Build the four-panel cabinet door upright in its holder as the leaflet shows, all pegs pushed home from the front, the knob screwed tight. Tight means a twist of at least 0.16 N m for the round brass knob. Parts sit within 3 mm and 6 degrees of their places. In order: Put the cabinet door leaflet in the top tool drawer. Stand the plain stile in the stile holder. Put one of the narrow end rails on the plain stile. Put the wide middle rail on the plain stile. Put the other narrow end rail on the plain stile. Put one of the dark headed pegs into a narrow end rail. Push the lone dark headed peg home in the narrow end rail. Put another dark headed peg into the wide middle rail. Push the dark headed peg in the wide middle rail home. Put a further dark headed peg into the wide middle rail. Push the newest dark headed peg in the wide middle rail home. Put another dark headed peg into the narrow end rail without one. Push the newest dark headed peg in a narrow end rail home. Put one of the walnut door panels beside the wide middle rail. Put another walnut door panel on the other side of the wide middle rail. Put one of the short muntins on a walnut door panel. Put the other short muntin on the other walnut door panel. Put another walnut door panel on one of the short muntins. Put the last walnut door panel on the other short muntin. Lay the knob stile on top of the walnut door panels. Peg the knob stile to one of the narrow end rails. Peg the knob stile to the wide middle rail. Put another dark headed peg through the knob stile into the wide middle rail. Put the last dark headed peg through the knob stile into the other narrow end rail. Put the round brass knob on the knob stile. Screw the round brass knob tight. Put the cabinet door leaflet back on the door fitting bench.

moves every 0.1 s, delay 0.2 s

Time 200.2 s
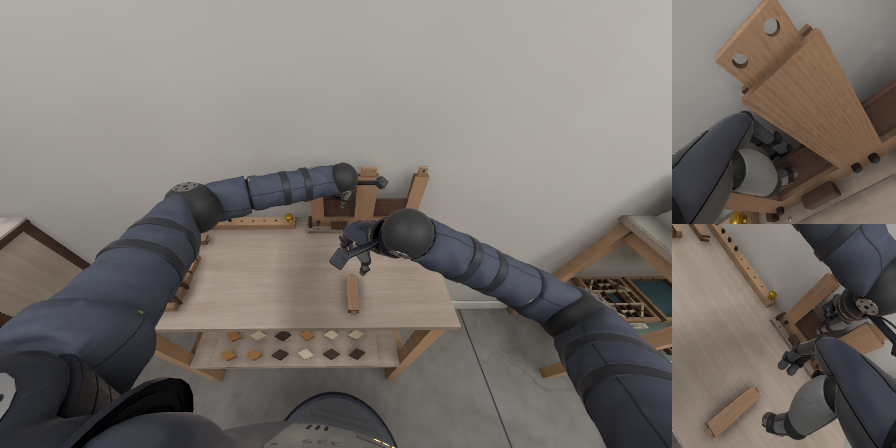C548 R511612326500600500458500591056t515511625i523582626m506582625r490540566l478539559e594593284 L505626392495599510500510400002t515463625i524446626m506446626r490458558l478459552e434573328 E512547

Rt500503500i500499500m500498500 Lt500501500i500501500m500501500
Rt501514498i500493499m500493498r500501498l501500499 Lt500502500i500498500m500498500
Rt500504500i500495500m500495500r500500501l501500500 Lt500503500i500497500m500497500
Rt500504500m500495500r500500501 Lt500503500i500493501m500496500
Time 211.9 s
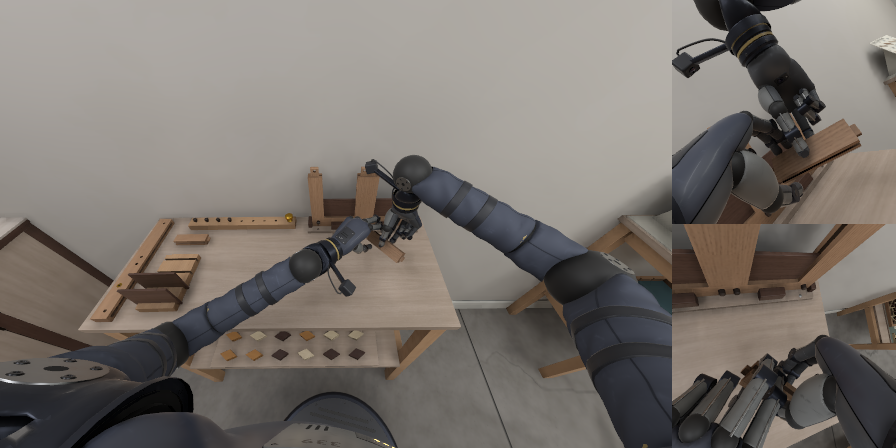C548 R533621346464587467563549560018t515530625i524563626m506563626r490542557l478542552e593578292 L526622350558569544451572452043t515482625i524424626m506425625r490459561l478460555e415623283 E512547

Lr500500502
Lr500500502
L499499499r500500502l501500502
L493492495
R500499500 L487485490500499500500
R500494504503498499500 L486484488501495499500r500501501
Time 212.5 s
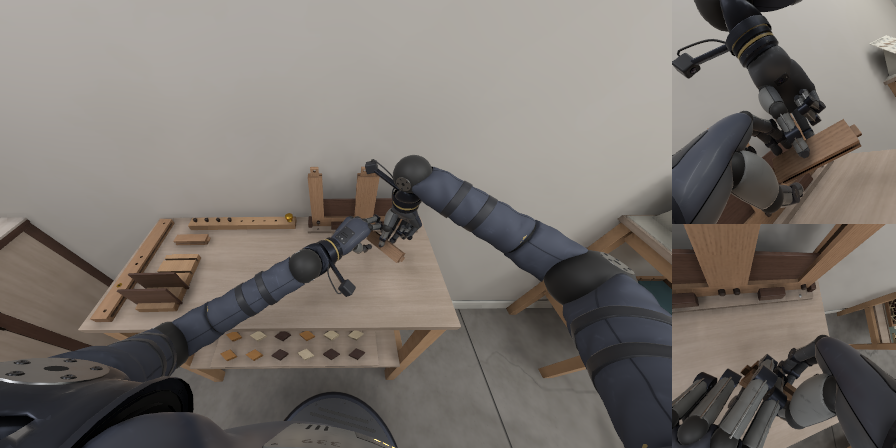C548 R533621346464587467563549560018t515530625i524563626m506563626r490542556l478542551e593578292 L526622349558569544451572452043t515482625i524424626m506424625r490459565l478461559e415623282 E512547

R502488510508495497500 L489487489503491499500
R504481515512491495500 L494491492505485499500
R506475518515489493500 L497495494506480499500
R507468521519487492500 L498498495507476500500e555526441
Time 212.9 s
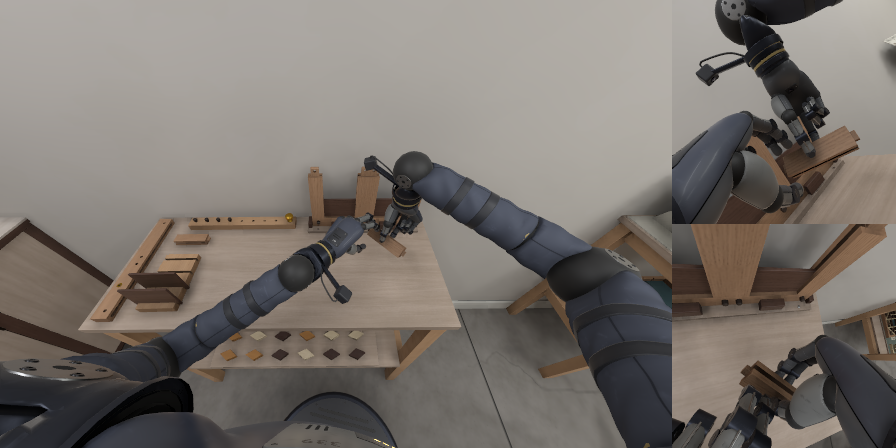C548 R534617349468591472561542567018t515530625i524563626m506562626r490542556l478542551e594577292 L520615345554566551456575449043t515482625i524424626m506424625r490460566l479460559e414625276 E512547

R508463523521485491500 L498499496508473500500e558517444
R508461524522485491500m499491496r500501499l500500499 L498499496508473499500e554509453
R507462524522485491500 L499499496508474499500e545503467
R507465526522484491500 L500499497507477500500e531500487
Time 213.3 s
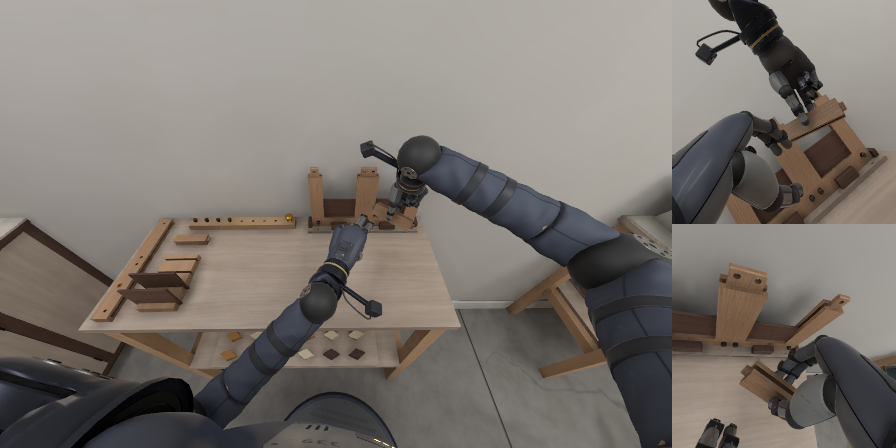C548 R538603360485599494548513587018t515530625i524563626m506562626r490542556l478542551e596569293 L518614344532560574477580445043t515482625i524424626m506424625r490460566l479460559e434636253 E512547

R507469529522484491500 L500498498506480500500e518500504
R507476532522485491500 L500498499505485499500e509500513
R506482533521485491500 L501499499504489499500e505500514
R505490533519487492500
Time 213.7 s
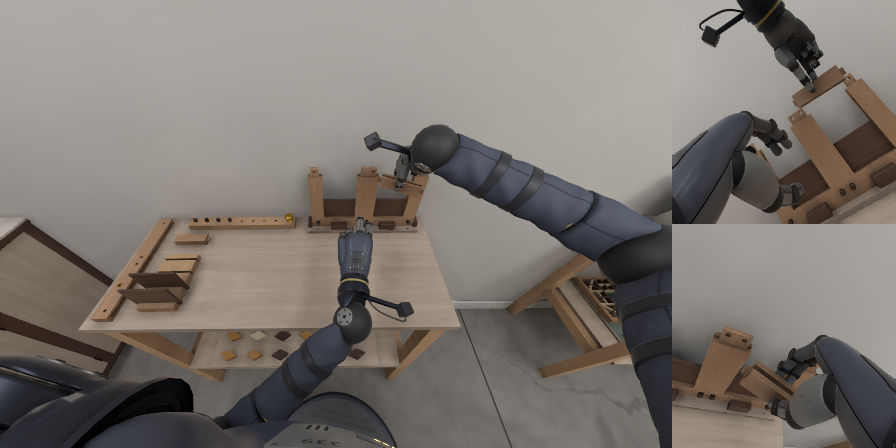C548 R541588373497597525525477594018t516530625i524563626m506562625r490543556l478542551e601563291 L516613343506552585496586449043t515482625i524424626m506424625r490460566l479460559e448637246 E512547

R503498530516489494500e502505498
R501506521511492496500
R501509513507496498500
R501508506504498499500
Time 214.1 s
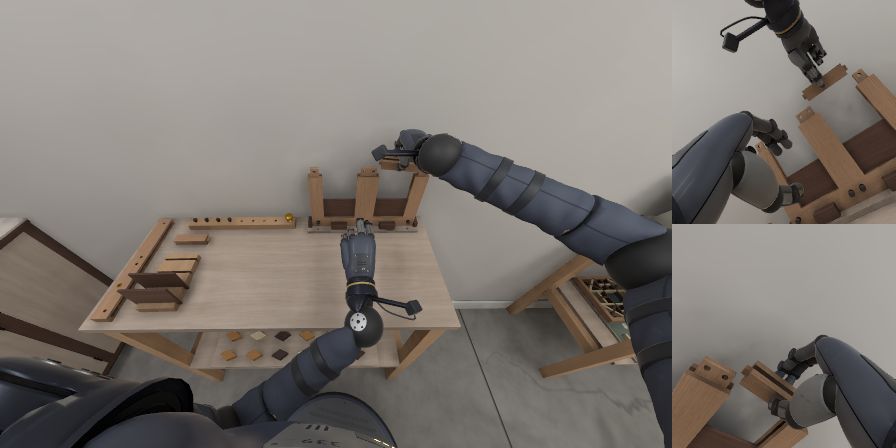C548 R544585387501587548503452587018t516530625i524563626m506562625r490543556l478542551e603563289 L516613343501549587500587451043t515482625i524424626m506424625r490460566l479460559e449636249 E512547

R500503502
hold
hold
R499500501498498500500
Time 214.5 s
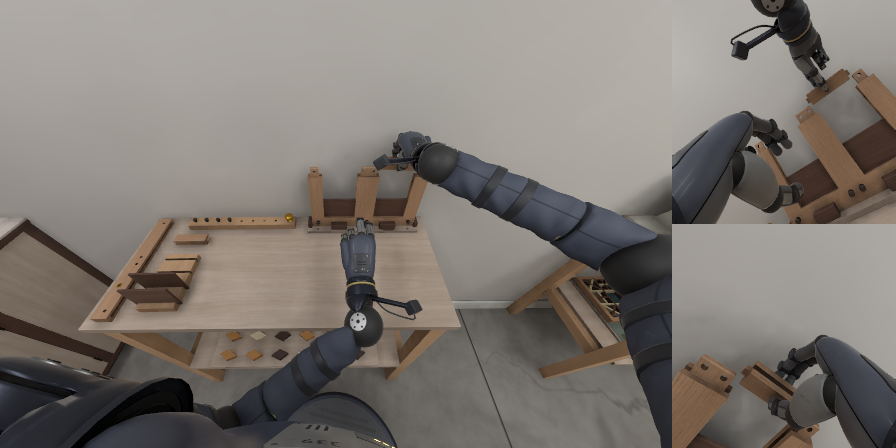C548 R544587390501585553500447585018t516529625i524563626m506562625r490543556l478542551e603566289 L516613343501549587500587451043t515482625i524424626m506424625r490460566l479460559e449636249 E512547

R500501503496496499500
R500503503496496499500
R500507501497497499500
R500505500
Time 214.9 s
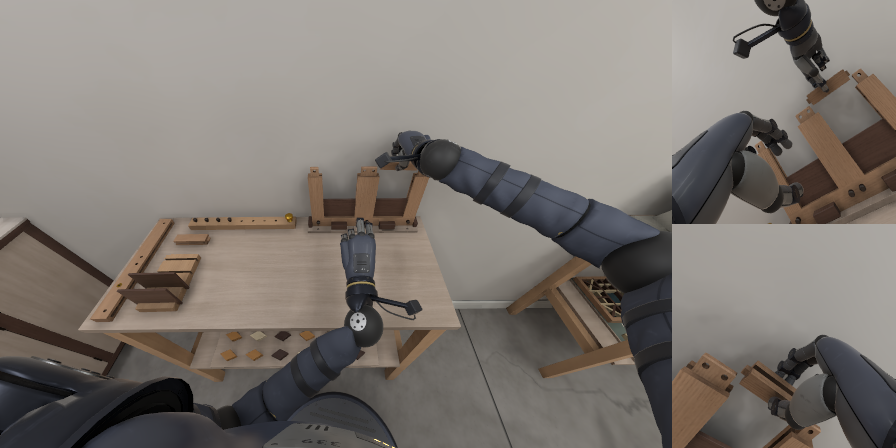C548 R544587391500587550497451587018t516529625i524563626m506562625r490543556l478542551e603564289 L516613343501550587500587451043t515482625i524424626m506424625r490460566l479460559e449636249 E512547

hold
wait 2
R500502499499500499500
R500503499499499497500
R499503500500499495500
